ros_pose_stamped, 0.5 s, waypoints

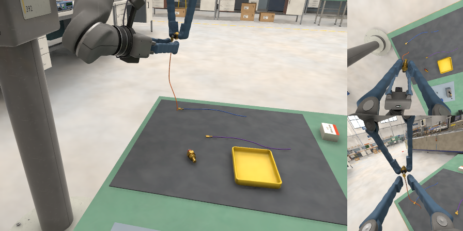R 545 -184 206, 61 76 -21, 76 -64 -9, 14. L 568 -163 237, -4 -5 -100, 77 -64 0, 16. Camera 582 -906 365, -3 89 -46, 100 4 3
right_pose: {position: {x: 0.5454, y: -0.1843, z: 0.2056}, orientation: {x: -0.715, y: -0.302, z: -0.555, w: 0.298}}
right_gripper: {position: 0.0139}
left_pose: {position: {x: 0.5676, y: -0.1628, z: 0.2367}, orientation: {x: 0.906, y: 0.422, z: -0.028, w: 0.012}}
left_gripper: {position: 0.0155}

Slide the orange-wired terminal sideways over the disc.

right_pose: {position: {x: 0.5461, y: -0.1843, z: 0.2058}, orientation: {x: -0.715, y: -0.302, z: -0.555, w: 0.298}}
right_gripper: {position: 0.0000}
left_pose: {position: {x: 0.5676, y: -0.1628, z: 0.2368}, orientation: {x: 0.906, y: 0.422, z: -0.028, w: 0.012}}
left_gripper: {position: 0.0000}
